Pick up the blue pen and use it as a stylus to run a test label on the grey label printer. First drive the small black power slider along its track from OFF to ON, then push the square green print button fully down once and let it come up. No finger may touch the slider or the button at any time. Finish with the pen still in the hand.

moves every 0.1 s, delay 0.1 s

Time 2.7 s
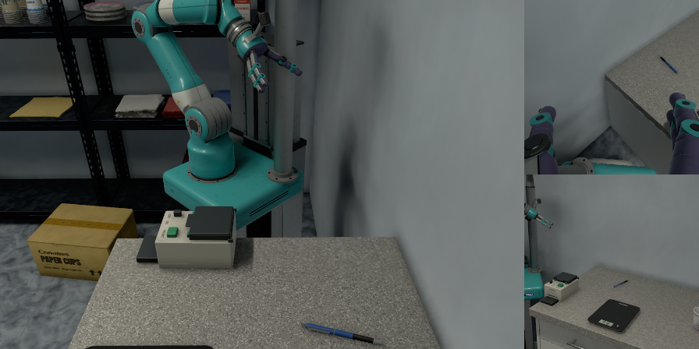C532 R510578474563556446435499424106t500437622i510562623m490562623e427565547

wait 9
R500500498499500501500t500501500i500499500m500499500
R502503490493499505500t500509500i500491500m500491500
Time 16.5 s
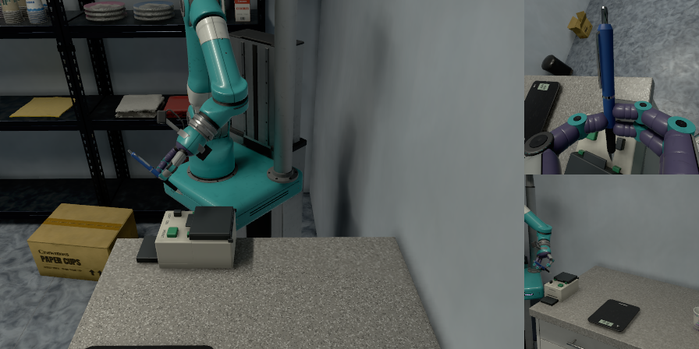C532 R447618433432562459477534591003t500490607i510507608m490507609e467546507

R496507503509505503500
hold
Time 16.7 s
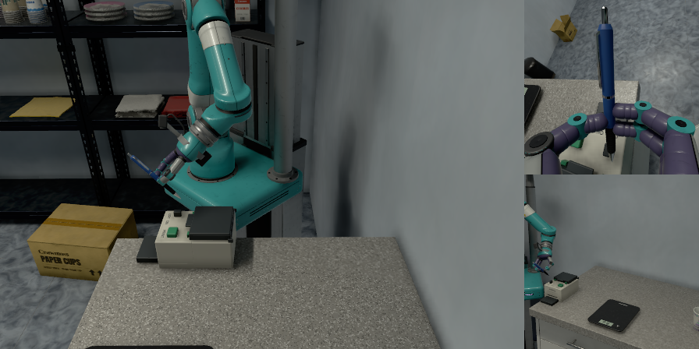C532 R446620434430563466480528594003t500490607i510507608m490507608e468547505

hold
hold
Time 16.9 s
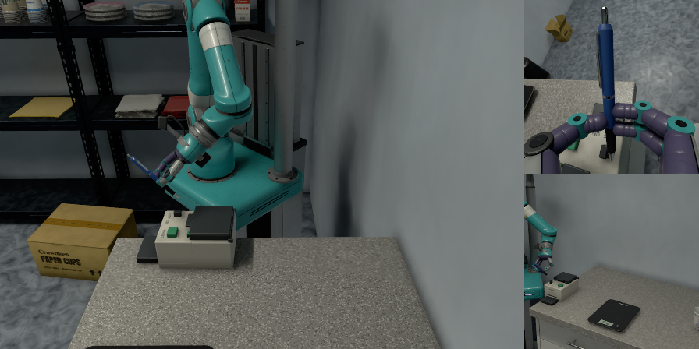C532 R446620434429563468480526594003t500490607i510507608m490507608e468547503

hold
hold
R498508499
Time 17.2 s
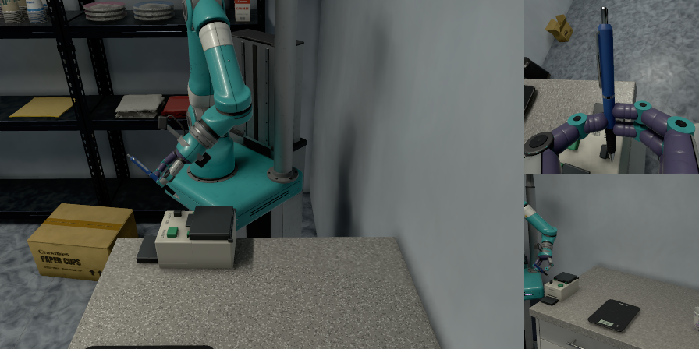C532 R446620434429563467480526594003t500490607i510507608m490507608e468547503

R497516497
R497516496
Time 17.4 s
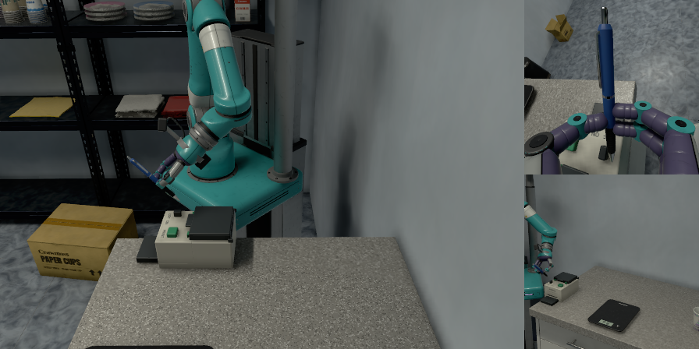C532 R445623433429563467480526594003t500490607i510507608m490507608e469547501

R499511495
R499506492
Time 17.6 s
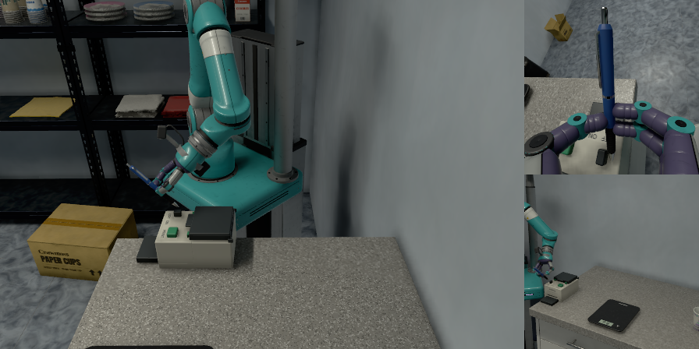C532 R445626432429563468480526594003t500490607i510507608m490507608e469548499

R499503488
R500501486
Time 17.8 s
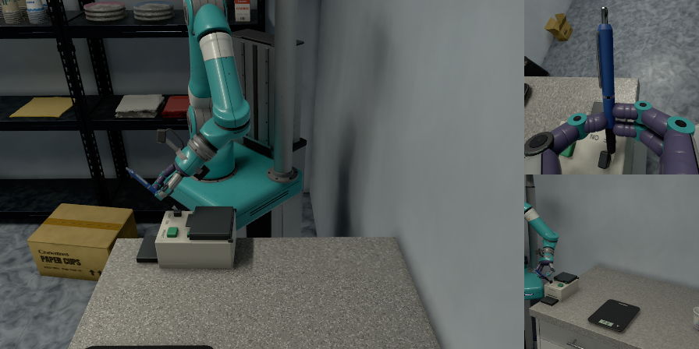C532 R444626431429563468480526594003t500490607i510507608m490507608e470548498

R500500486
R500500488
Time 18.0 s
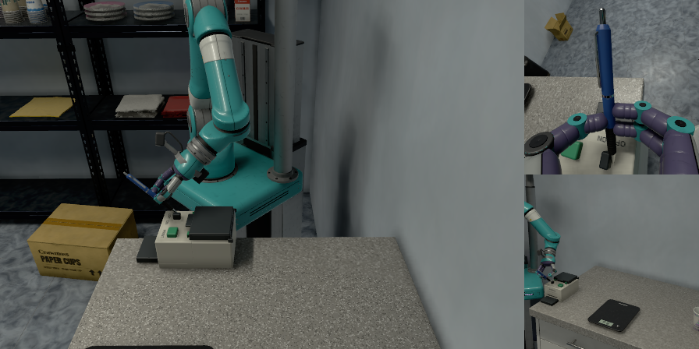C532 R444627427429563468480526594003t500490607i510507608m490507608e470549494

R500500490
hold
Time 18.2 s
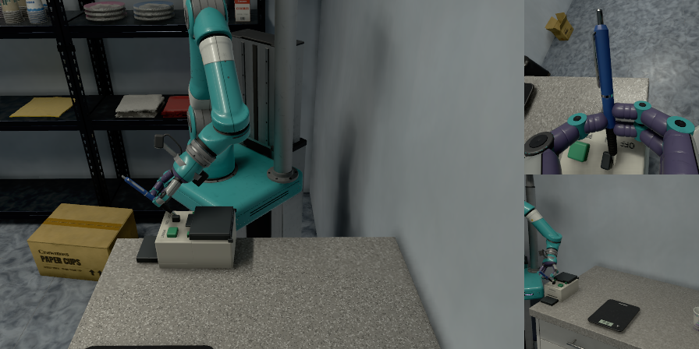C532 R444627425429563468480526594003t500490607i510507608m490508608e470550493

hold
hold
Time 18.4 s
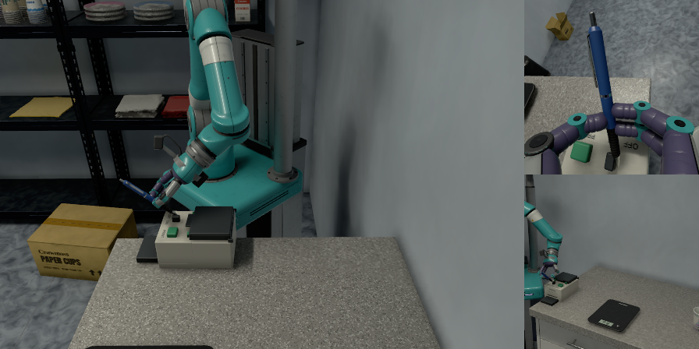C532 R444627425429563468480526594003t500490607i510507608m490508608e470550492

R500494502499501502500
R501489503500501504500
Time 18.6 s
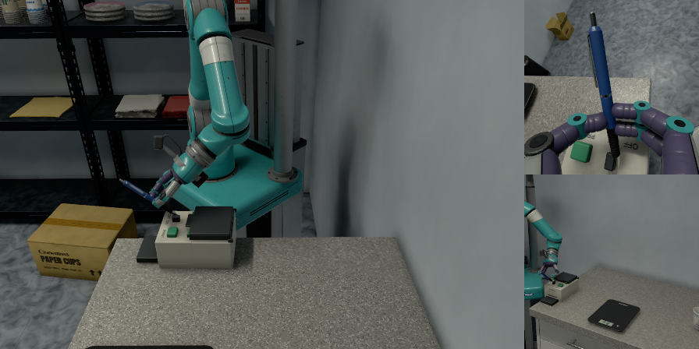C532 R444626425429563468480526594003t500490607i510507608m490508608e470550493

R503485500501502508500
R505485494501504511500
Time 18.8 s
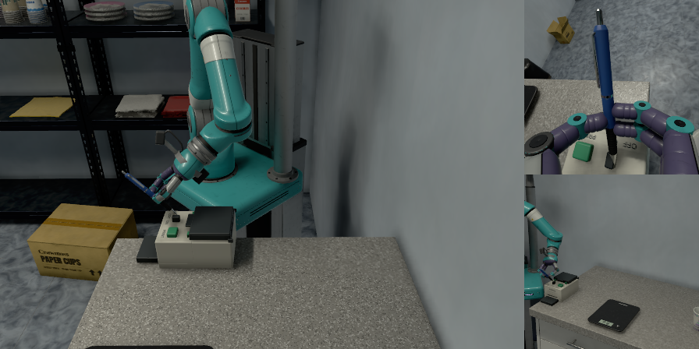C532 R445623426427560468480525595003t500490607i510507608m490507608e471549494

R505488483501504514500
R504494475502504515500
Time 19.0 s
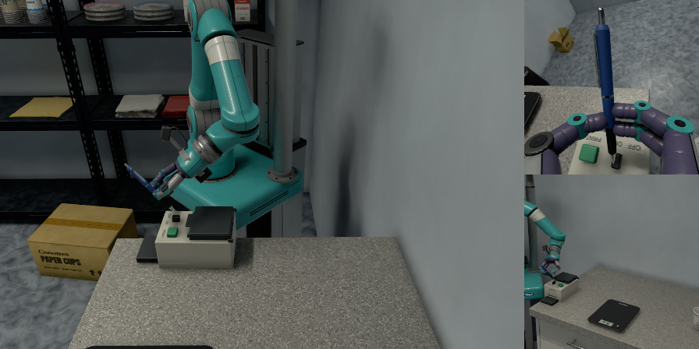C532 R446620422419552472480522596003t500490607i510507608m490507608e474551488

R503500476502504514500
R503504482501503513500
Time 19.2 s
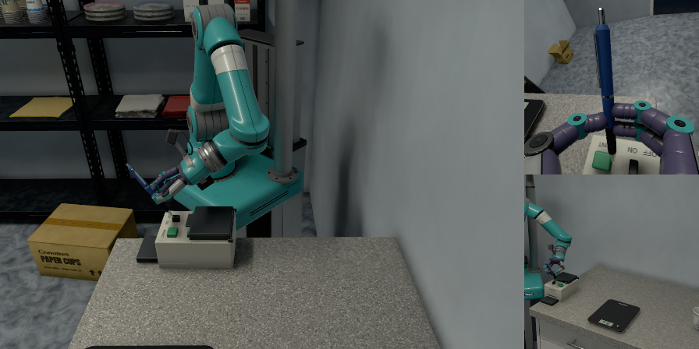C532 R446619417414544475481518597003t500490607i510507608m490507608e477555481

R503507491500501508500
R502509497
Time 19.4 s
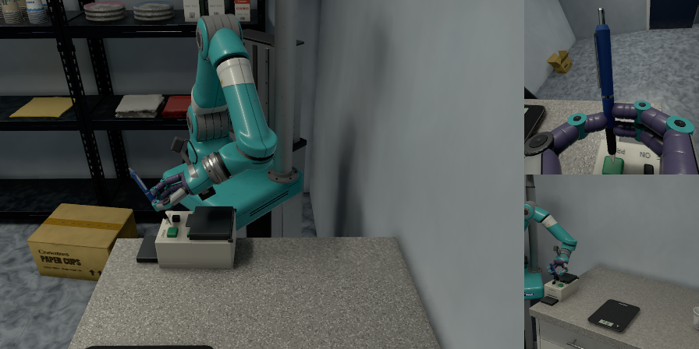C532 R447621415411538476481516597003t500490607i510507608m490507608e479558476

R501508499
R501507499
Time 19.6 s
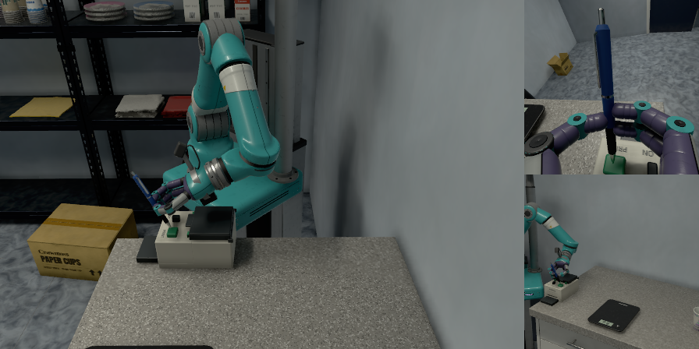C532 R447622415410538476481516597003t500490607i510507608m490507608e480559475

R501506500500500500500
R501505500t500513492i500488492
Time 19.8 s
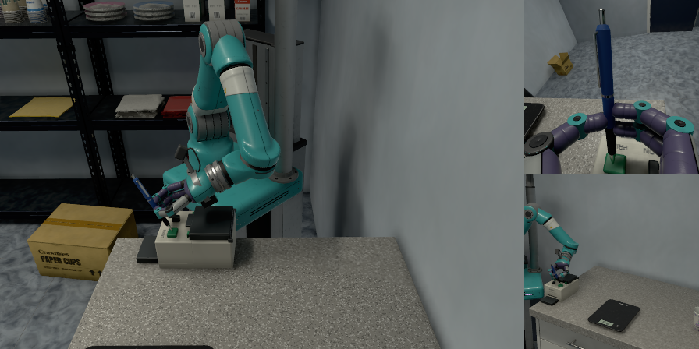C532 R448623414410538476481516597003t500490607i510507609m490507608e480559475

hold
Ri500487491
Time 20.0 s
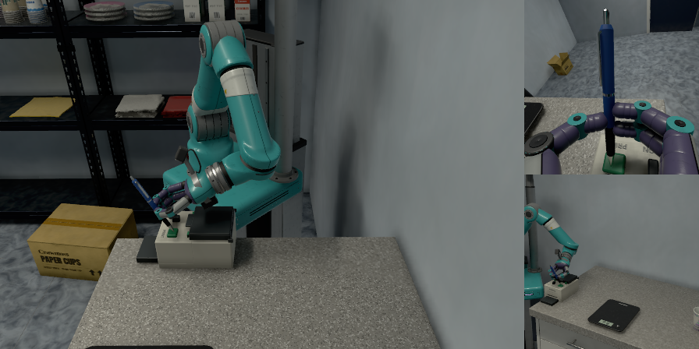C532 R447624415410538476481517597003t500489607i510507609m490507608e480560474

R501502500
hold
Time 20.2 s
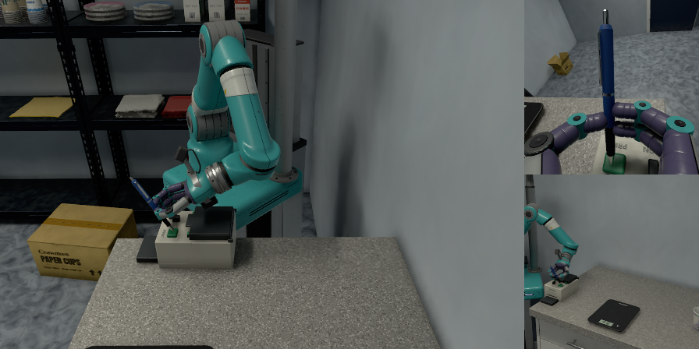C532 R447624415411538476481517597003t500489607i510507609m490507608e480560474

R501501500
R499494500
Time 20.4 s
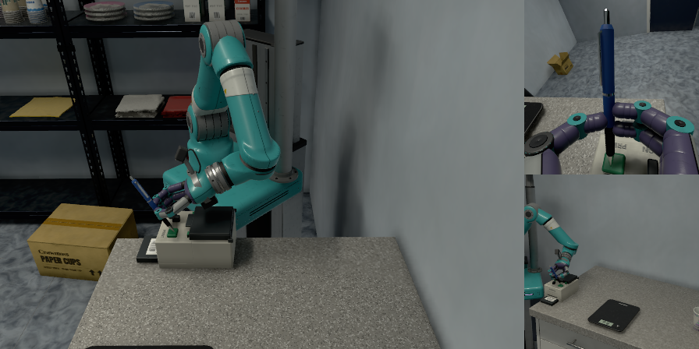C532 R448624415411538476481517597003t500489607i510507609m490507608e480559475

R497486500
R497477501
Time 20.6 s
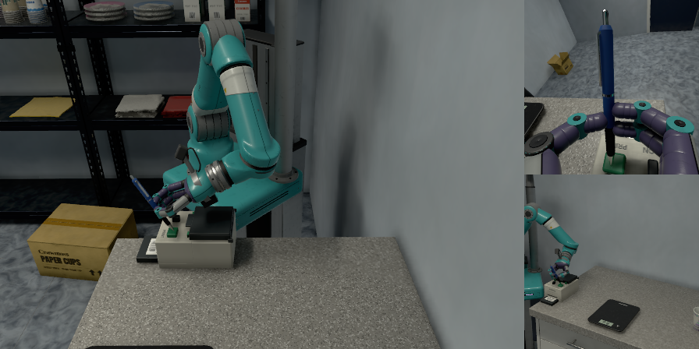C532 R447622415411538476481516597003t500489607i510507609m490507608e480559475

R498472501
R499470500
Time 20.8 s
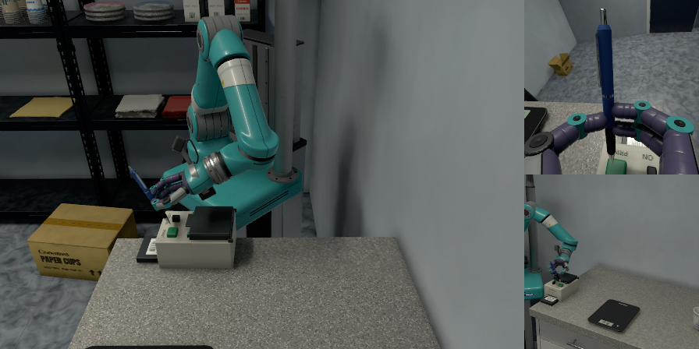C532 R447615415411538476481516597003t500489607i510507609m490507608e478556479

R499471500
R500476500
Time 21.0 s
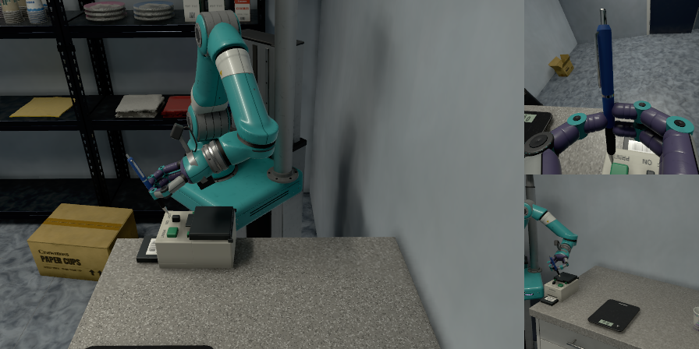C532 R447609415411538476481516597003t500489607i510507609m490507608e477555482

R500483500
R500491500
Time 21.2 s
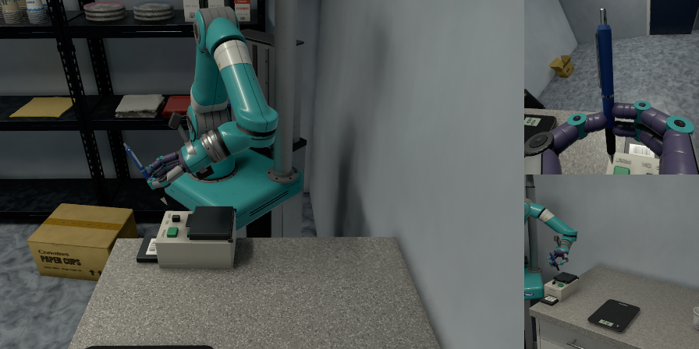C532 R447606415411538476481516597003t500489607i510507609m490507608e476554483

hold
hold
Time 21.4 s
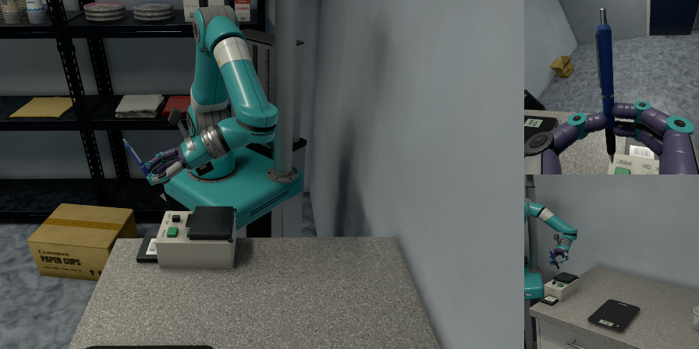C532 R447605415410538476481516597003t500489607i510507609m490507608e476554483

Ri500487490m500488492
hold
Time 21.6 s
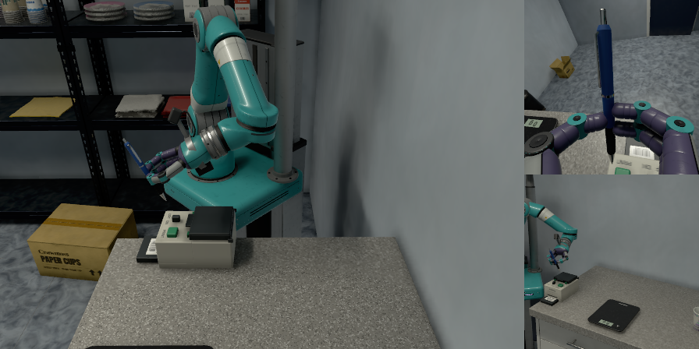C532 R447605415410538476481516597003t500489607i510507609m490507608e476554483

hold
hold
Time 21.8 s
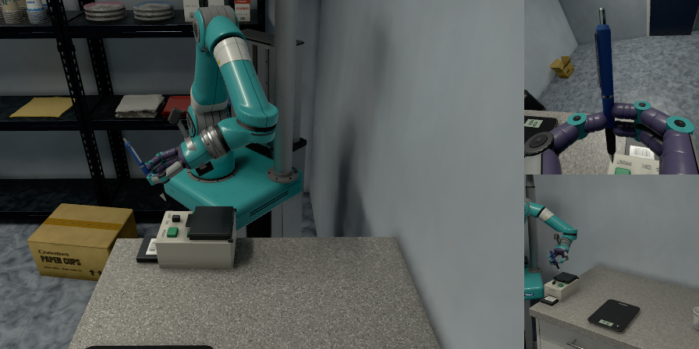C532 R447605415410538476481516597003t500489607i510507609m490507608e476554483

hold
hold
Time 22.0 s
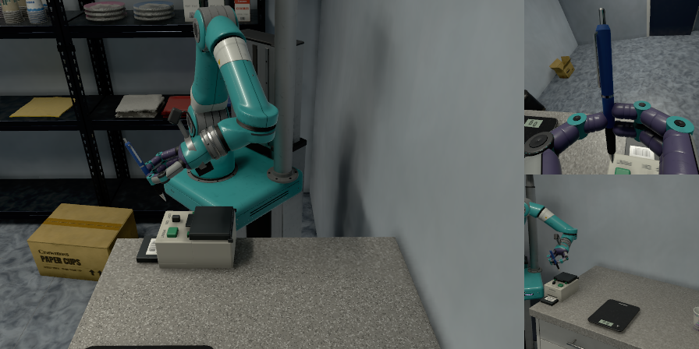C532 R447605415410538476481516597003t500489607i510507609m490507608e476554483

hold
hold
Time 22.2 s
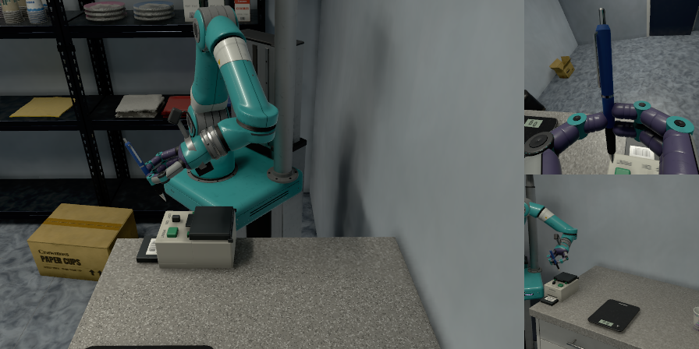C532 R447605415410538476481516597003t500489607i510507609m490507608e476554483

hold
hold
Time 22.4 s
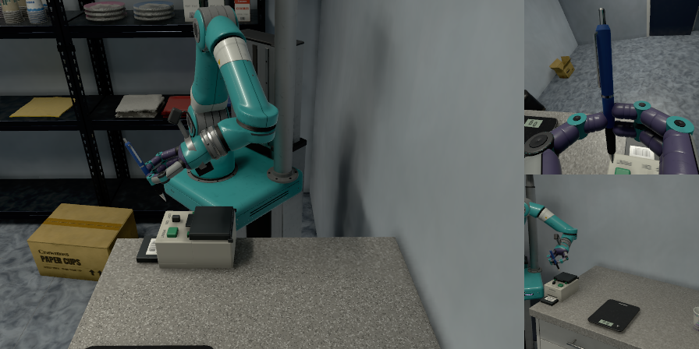C532 R447605415410538476481516597003t500489607i510507609m490507608e476554483

hold
hold
hold
hold
hold
hold
hold
hold
hold
hold
hold
hold
hold
hold
hold
hold
hold
hold
hold
hold
hold
hold
hold
hold
hold
hold
hold
hold
hold
hold
hold
hold
hold
hold
hold
hold
hold
hold
hold
hold
hold
Ri500487489m500488493
hold
hold
hold
hold
hold
hold
hold
hold
hold
hold
hold
hold
hold
hold
hold
hold
hold
hold
hold
hold
hold
hold
hold
hold
hold
hold
hold
hold
hold
hold
hold
hold
hold
hold
hold
hold
hold
hold
Rt500513492m500488491
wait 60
done
